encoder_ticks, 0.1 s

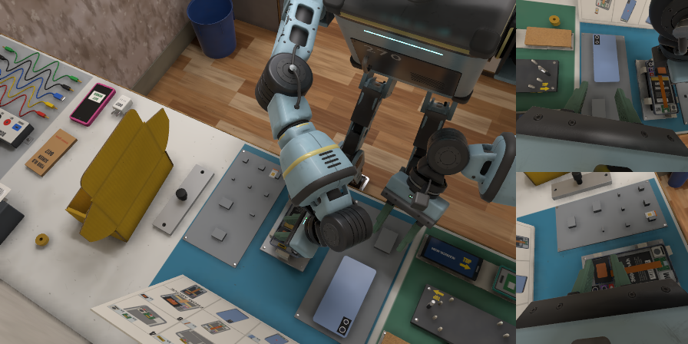R joints 122 -11 -112 48 -94 110 144, 583 -67 914, 0 -65 -76, -100 0 0, 31. L joints 113 46 -85 129 -129 80 72, 515 138 961, 62 -15 -77, -23 -97 0, 50. Torso joints 392. Base. Camera 882 154 1836, -37 -33 -87, -50 86 -11
3440,1927,771,2591,980,3295,3689,31,3331,2568,1084,3517,575,2958,2871,50,392,0,0,2048

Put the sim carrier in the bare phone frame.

3513,2006,727,2780,1067,3257,3779,33,3334,2567,1085,3517,577,2961,2871,50,391,0,0,2048
